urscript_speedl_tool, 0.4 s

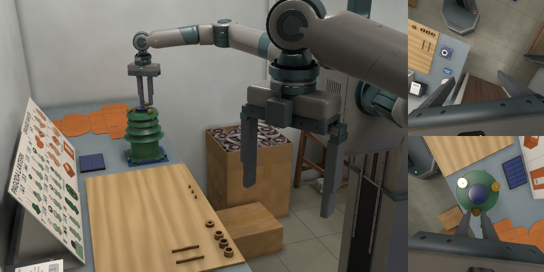R -257 540 1728, 0 100 0, -97 0 26, 28. L 121 331 577, 0 100 0, 75 0 -66, 128. Base. Camera 770, -1 38 93, 100 2 0

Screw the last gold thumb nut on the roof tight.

speedl(in_tool([0.003, 0.008, 0.001, 0.00, 0.00, -1.81]), a=5) # right
rq_move(199) # right
speedl(in_tool([0.000, 0.000, 0.000, 0.00, 0.00, 0.00]), a=5) # left
rq_move(0) # left
set_base([0.000, 0.000, 0.000])
